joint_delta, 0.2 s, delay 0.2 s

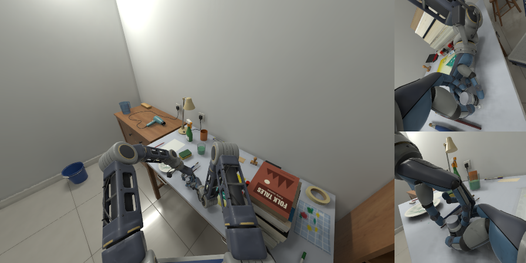R joints 1 71 10 119 161 74 -120, 702 28 16, 36 81 -46, 91 -40 0, 36, tips 12 15 105, 20 63 105, 5 64 105, -8 34 55. L joints 27 68 43 90 -4 37 -98, 702 30 43, 0 0 -100, 11 99 0, 34, tips 13 -16 104, 20 -63 105, 5 -62 105, -9 -34 55. Torso joints 534. Camera 151 -4 794, 83 -4 -56, -5 -100 0

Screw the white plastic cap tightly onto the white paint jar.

R501498500503499502500499t500500500i500500500m500500500r500500499 L500500500500500500500501t500500500i500500500m500500500r500500500
